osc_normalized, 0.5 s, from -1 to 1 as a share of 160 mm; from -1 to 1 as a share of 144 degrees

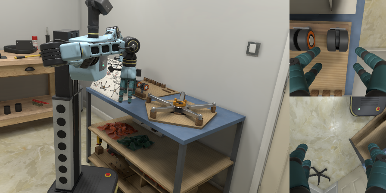R 324 -401 1059, 0 0 -100, 0 100 0, 112, tips 19 -66 131, 19 66 131, -19 66 131, -19 -66 131. L 99 776 909, -1 0 -100, -70 71 1, 65, tips 19 41 131, 19 -41 131, -19 -41 131, -19 41 131. Base. Camera 464 -1431 1398, -6 95 -31, 99 9 7

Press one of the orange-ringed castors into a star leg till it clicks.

[-0.003, 0.004, 0.002, 0.000, 0.000, 0.000, -1.00, 0.000, 0.000, 0.000, 0.000, 0.000, 0.000, 0.000, 0.000, 0.000, 0.000, 0.000, 0.000, -0.001, 0.003, -0.003, 0.000, 0.000, 0.000, -0.18, 0.000, 0.000, 0.000, 0.000, 0.000, 0.000, 0.000, 0.000, 0.000, 0.000, 0.000, 0.000, 0.014, -0.011, 0.007]
